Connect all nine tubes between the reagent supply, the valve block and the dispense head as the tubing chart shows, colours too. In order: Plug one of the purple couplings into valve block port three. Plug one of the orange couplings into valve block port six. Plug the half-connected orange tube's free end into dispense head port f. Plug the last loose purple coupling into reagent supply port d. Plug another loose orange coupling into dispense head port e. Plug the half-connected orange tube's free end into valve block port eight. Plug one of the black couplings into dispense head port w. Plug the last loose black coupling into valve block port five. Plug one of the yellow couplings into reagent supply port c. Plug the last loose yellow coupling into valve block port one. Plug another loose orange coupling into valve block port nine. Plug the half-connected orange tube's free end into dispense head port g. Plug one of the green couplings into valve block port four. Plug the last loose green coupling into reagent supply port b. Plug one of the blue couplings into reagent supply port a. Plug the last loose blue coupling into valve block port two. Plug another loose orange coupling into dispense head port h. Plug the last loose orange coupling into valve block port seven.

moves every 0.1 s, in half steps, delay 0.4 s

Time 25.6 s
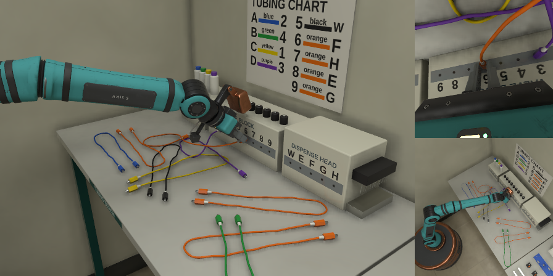C525 R524621506560570539445500583013

R492490497
R481476490
R463456480500502500500
R443436474500504500500
R429434484499516502500
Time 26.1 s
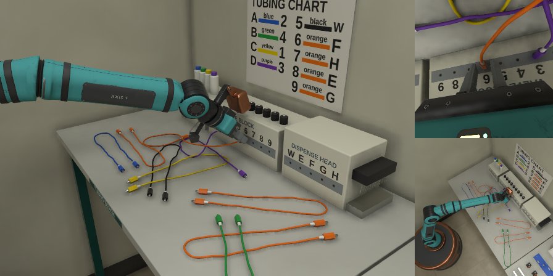C525 R523621505560570539445500583027

R420448510498532503500
R423468537497544505500
R428486556497552505500
R434492564497554505500
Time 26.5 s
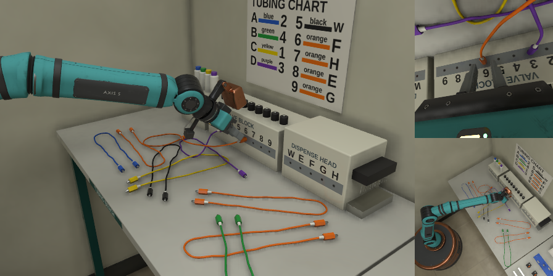C525 R520617503560570539445500584027

R435496569498560506500
R429496577498566506500
R421498584499574506500
R414498591499580506500
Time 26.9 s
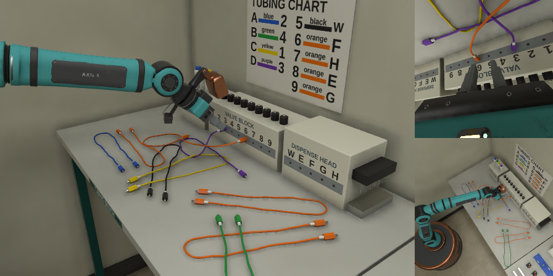C525 R507609505564572527461500592027

R408502598500582506500
R407506599503582506500
R406518598501576506500
R414542591502560506500
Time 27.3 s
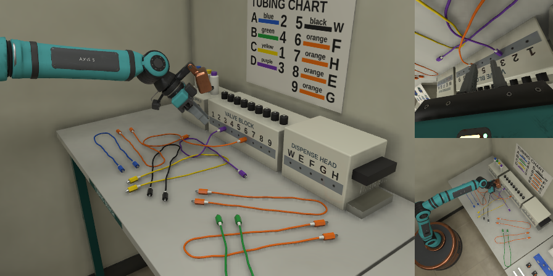C525 R495609519566575500500500600027

R425562578501542506500
R446566557500524504500
R463554535
R480532517501504502500
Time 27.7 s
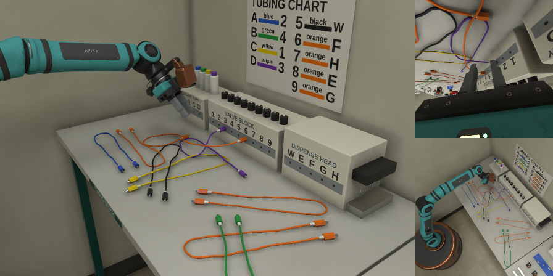C525 R480610535557577472545499589027

hold
hold
hold
hold
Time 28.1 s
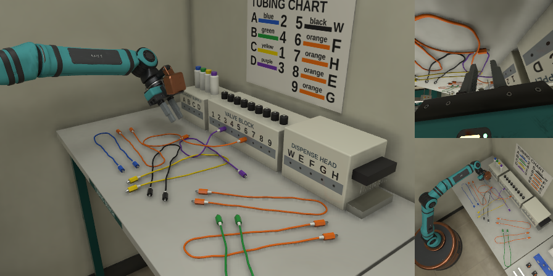C525 R470619546550578462560500580027

hold
R500498497
R502498496
hold
hold
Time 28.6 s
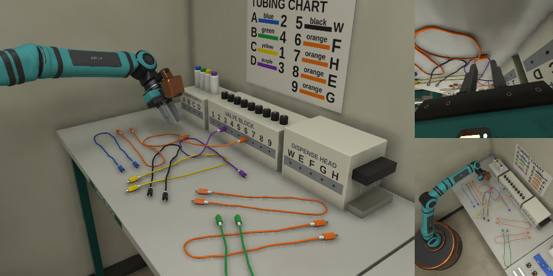C525 R469622547549579462561500579027

hold
R491480494
R484462489500498500500
R477438480500488500500
R476426475500472500500
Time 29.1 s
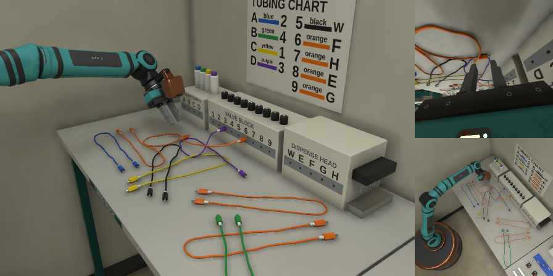C525 R469622547549579462561500579027

R488438477500448500500
R502460482500426500500
R514484485500410500500
R520494487502400499500
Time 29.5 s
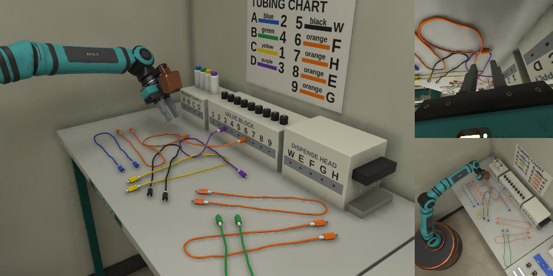C525 R467616545550579464558500581027

R522496488502402499500
R519496490502406500500
R516496492502414498500
R515498492502420498500
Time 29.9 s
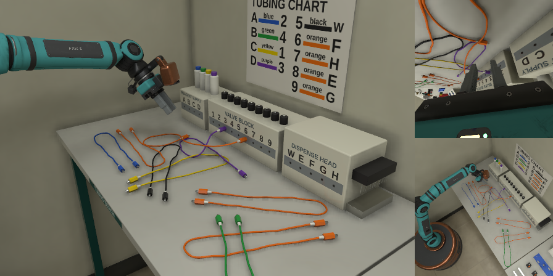C525 R467610542560579487520501598027

R515500492502422499500
R517516490503428499500
R517540489503434499500
R515558489503450499500
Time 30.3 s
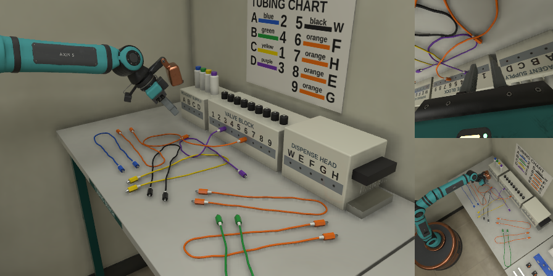C525 R470610541558579519467501595027

R511564491502470501500
R506548494501486501500
R502526496
hold
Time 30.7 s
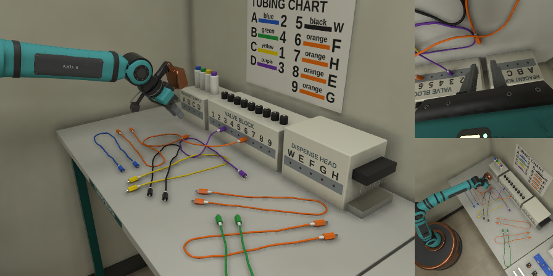C525 R473614539546579541433501574027

hold
hold
hold
hold
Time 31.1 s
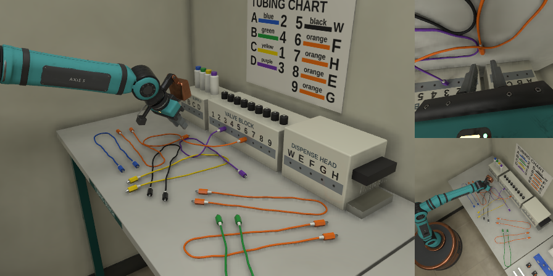C525 R475622538541579546426500567027

R496496501
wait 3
R499500501500500500491
R504508507501504499500
R512518513501510499500
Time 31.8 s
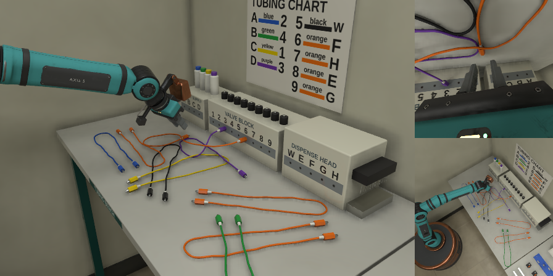C525 R474622538541579546426500567027

R518526519500514497500
R519530520500514497500
R514536514501510499500
R506538506501506499500
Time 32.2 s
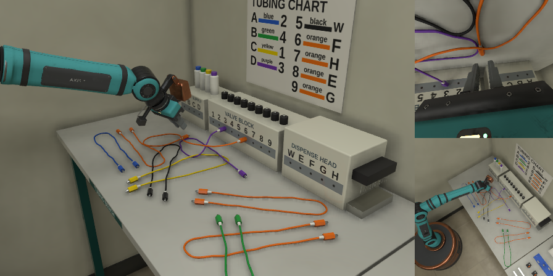C525 R475623539542579545427500568018

R494534495
R488524489
R488512489
hold
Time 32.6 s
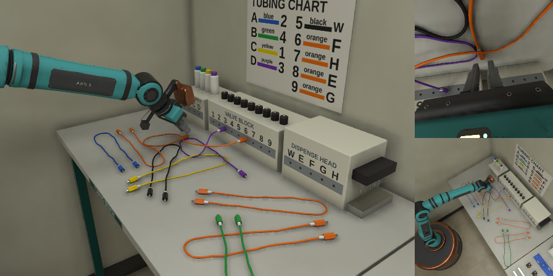C525 R478629542545578543432500573018

hold
hold
R496500499499500501482
hold
